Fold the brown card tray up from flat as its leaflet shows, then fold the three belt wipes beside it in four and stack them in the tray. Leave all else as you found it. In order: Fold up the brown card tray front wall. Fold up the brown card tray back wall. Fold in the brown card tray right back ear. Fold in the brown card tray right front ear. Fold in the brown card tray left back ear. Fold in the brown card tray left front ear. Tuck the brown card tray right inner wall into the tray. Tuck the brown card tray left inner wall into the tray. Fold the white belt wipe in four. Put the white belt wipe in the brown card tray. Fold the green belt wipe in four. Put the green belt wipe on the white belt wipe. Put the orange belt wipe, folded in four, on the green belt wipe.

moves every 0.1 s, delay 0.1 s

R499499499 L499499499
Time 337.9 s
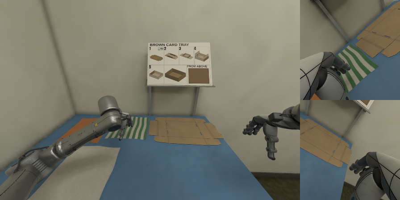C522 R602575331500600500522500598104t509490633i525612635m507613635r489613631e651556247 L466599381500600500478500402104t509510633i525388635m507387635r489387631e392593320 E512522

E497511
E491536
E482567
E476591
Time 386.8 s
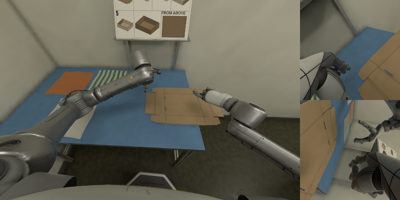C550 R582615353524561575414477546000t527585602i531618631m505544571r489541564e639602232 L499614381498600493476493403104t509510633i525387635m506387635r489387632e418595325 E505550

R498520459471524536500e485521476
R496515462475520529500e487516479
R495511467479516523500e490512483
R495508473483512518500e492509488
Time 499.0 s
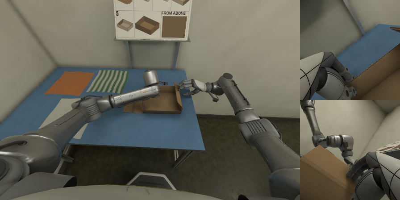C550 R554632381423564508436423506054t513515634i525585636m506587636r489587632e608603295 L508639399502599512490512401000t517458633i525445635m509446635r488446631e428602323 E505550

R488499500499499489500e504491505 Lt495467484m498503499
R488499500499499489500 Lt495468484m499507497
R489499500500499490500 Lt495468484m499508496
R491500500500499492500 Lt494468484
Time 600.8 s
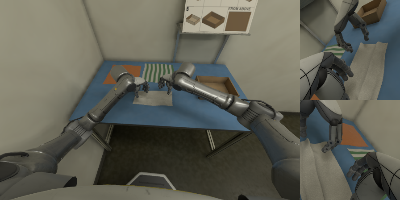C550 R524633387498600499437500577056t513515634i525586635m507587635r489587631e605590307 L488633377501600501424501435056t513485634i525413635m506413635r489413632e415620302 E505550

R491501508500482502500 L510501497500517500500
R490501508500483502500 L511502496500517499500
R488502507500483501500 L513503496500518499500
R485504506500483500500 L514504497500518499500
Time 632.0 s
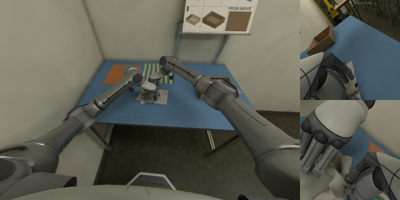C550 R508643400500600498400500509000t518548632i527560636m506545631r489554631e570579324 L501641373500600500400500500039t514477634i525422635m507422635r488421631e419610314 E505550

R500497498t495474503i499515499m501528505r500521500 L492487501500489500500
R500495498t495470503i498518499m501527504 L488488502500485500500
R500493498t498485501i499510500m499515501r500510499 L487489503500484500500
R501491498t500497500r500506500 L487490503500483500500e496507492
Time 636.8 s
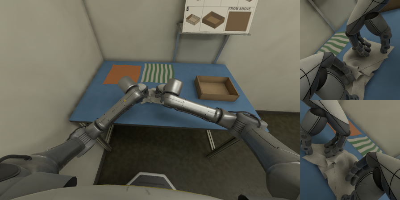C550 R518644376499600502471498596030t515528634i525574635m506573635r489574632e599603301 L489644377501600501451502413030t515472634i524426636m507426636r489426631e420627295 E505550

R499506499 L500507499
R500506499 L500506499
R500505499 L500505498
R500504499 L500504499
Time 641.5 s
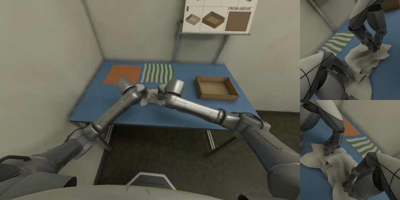C550 R520640373499600502471498596000t519550632i527555636m505545631r489552631e602602300 L486641374501600502451502413048t513481634i524417635m506417636r488416632e418627293 E505550

R504490498t502521490i494485493 L497494496
R503491498t502525487i491485493m500499499 L497495496
R503493498t504518490i493487494m500500499 L497496497
Rt501507496i495491496m500502501 L498497497
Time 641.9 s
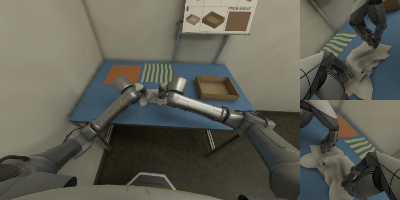C550 R521636373499600502471498596000t519554631i530555636m506548632r489555631e604600301 L485639373501600502451502413049t513481634i524417635m506417636r488416632e417627293 E505550

R501498499t500499499i495495498m500504502
Rt499493501i497499500m500505503
Ri499498500
Rt499495501
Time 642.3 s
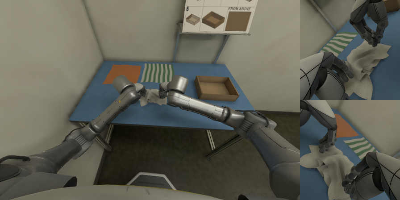C550 R522636373499600502471498596000t519549631i527557637m506549632r489555631e604600301 L485639372501600501451502413049t513481634i524417635m506417636r488416632e417627293 E505550

Rm500505503
R498499499500498500500t498491502i501504501m501511504r500506501
R497500500501496500500t496479503i501517502m501524505r500513501
R496500500501494500500t495471501i500526500m500526502r500525501
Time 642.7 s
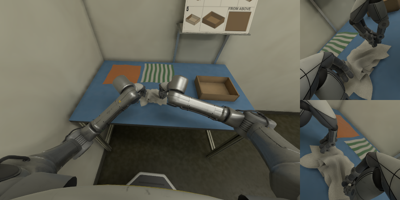C550 R521636373500600502468498595006t517539633i528562638m506561636r489561632e604600301 L485639372501600501451502413049t513481634i524417635m506417636r488416632e417627293 E505550

R495500500501493501500t496477500i500522500m500523500r500518500
R494500500501492501500t498488499i499515498m500512499r500510499
R494501501501492501500i499505498r500506499
R494500501501492501500i498501498
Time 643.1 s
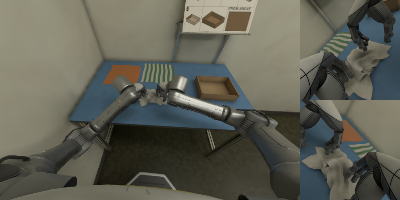C550 R518637374498600503458496590050t513517633i527584637m506582636r489580632e604599301 L485639372501600501451502413049t513481634i524417635m506417636r488416632e417627293 E505550

R494500500501492501500t500501501i499499499
R495500500501492500500
R495500501501492500500
R494500501501492501500t500501500i499499499
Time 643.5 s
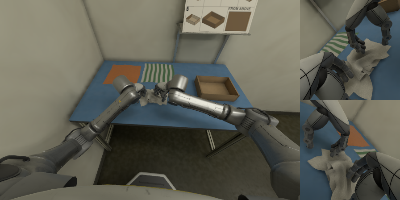C550 R516637375498600504447495585048t513518634i526583636m506582636r489583631e605597302 L485639372501600501451502413049t513481634i524417635m506417636r488416632e417627293 E505550

R494501500501492501500
R496503500501494501500
R498506500500496501500
R499508499500498500500
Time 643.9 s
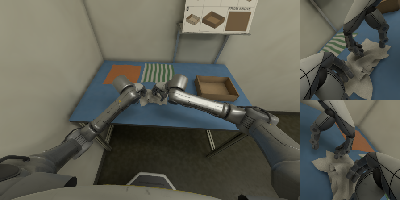C550 R514639375496600505439494579047t513519634i525582635m506582636r489583631e605596303 L485639372501600501451502413049t513481634i524417635m506417636r488416632e417627293 E505550

R499509499
R499508499
R500505499
hold
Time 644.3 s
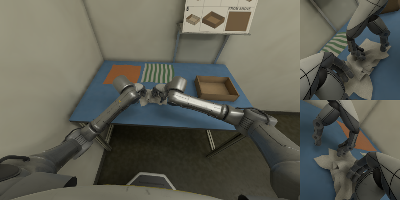C550 R514642375496600505439494579047t513519634i525582635m506582636r489583631e604598302 L485639372501600501451502413049t513481634i524417635m506417636r488416632e417627293 E505550

R500500499
hold
hold
R499502499
R498506499
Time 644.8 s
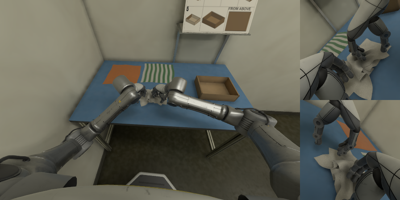C550 R514643375496600505439494579047t513519634i525582635m506582636r489583631e604598302 L485639372501600501451502413049t513481634i524417635m506417636r488416632e417627293 E505550

R499508499
R500507499
R500505498
R500504498
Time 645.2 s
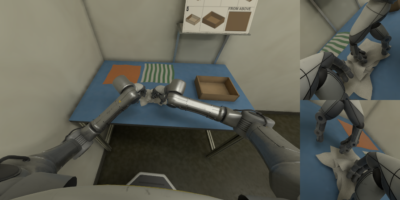C550 R513646375496600505439494579047t513519634i525582635m506582636r489583631e603600301 L485639372501600501451502413049t513481634i524417635m506417636r488416632e417627293 E505550

R500503499
R500503499
L500500500
hold
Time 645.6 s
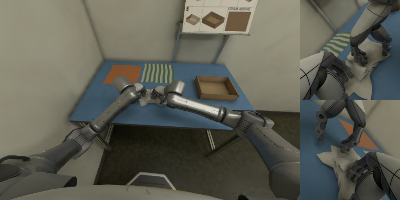C550 R513647375497600505439494579047t513519634i525582635m506582636r489583631e603600301 L485639373501600501451502413049t513481634i524417635m506417636r488416632e417627293 E505550

Rt500500501
hold
Rt500501501i500499501m500498500r500498500
R500503500t501504500i500496501m500494500r500495500
Rt501505500i500495500r500495500
R499503501t501506500i500494500m500494500r500495500
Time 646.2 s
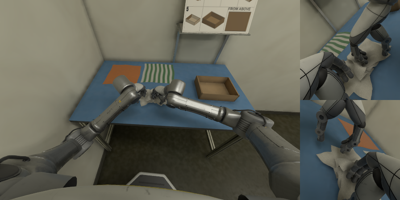C550 R513647375497600504439494579044t513519634i525580636m506579636r489580631e602600302 L485639373501600501451502413049t513481634i524417635m506417636r488416632e417627294 E505550

R499503502t500501500i500494500m500494500r500495500
R498503502i500495500m500494500r500495500
R498503503i500494500m500494500r500495500
Ri500494500m500494500r500495500
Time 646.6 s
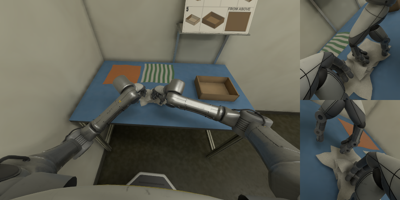C549 R513647376497600504439495579040t513515635i525573636m506571636r489574631e601600303 L485639373501600501451502413049t513481634i524417635m506417636r488416632e417627294 E505550

R499503502t501504500i500494500m500494500r500495500
R499503503i500494500m500494500r500495500
R499503503i500494500m500494500r500495500
R499503503i500494499m500494499r500495500
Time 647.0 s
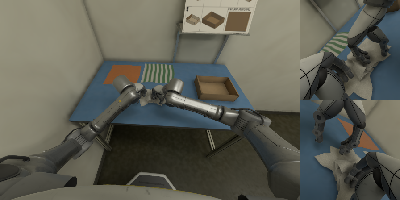C549 R512647377497600504439495579036t512512635i525565636m506563636r489567632e600600303 L485639373501600501451502413049t513481634i524417635m506417636r488416632e417627294 E505550

R499503503i500493499m500494499r500494500
R499503503i500494500m500494500r500494500
R499503503m500495500r500494500
R498503503i500495500m500495500r500494500
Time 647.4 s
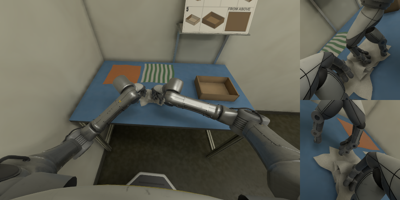C549 R511647378497600504439495579031t512510635i525558636m506556636r489560632e599600304 L485639373501600501451502413049t513481634i524417635m506417636r488416632e417627294 E505550

R498503503i500494499m500496500r500494500
R498503503t502518499i499496498m500498499r500494500
Rt504534495i497489495m500494497
R498503502t506548488i495483492m499490495
